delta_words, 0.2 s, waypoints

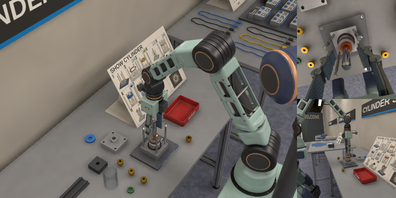R 16 1152 1085, 1 100 0, 57 -1 82, 58. Camera 1289, -1 67 74, 100 1 0

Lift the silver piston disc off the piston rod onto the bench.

R down 27 tipaway 0
